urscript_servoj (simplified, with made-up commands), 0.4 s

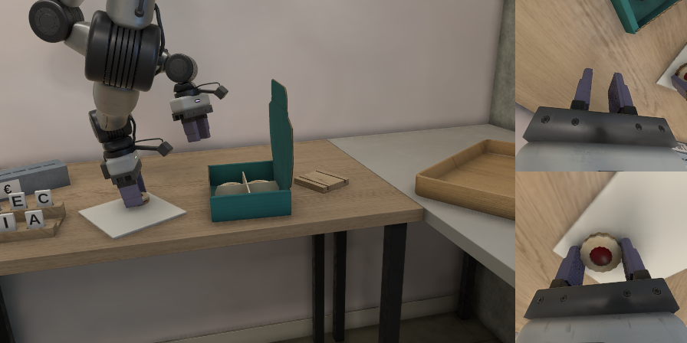R joints -17 0 -84 67 -28 -70 110, -50 79 824, 17 -4 -98, -26 -96 0, 55. L joints -37 22 -19 114 13 -61 -37, 138 195 914, 11 -20 -97, -87 -49 0, 26. Torso joints 652. Base. Camera -139 -894 1181, 35 88 -32, 92 -39 -4
right: servoj([-0.2922, -0.0071, -1.4635, 1.1700, -0.4966, -1.2175, 1.9222])
right: rq_move(107)
left: servoj([-0.6521, 0.3784, -0.3373, 1.9946, 0.2243, -1.0711, -0.6393])
left: rq_move(183)
set_torso([0.652])
set_base([0.000, 0.000, 0.0000])

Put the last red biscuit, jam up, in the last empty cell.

right: servoj([-0.2914, 0.0108, -1.4788, 1.2301, -0.4856, -1.2612, 1.9133])
right: rq_move(108)
left: servoj([-0.6516, 0.3780, -0.3376, 1.9923, 0.2246, -1.0690, -0.6399])
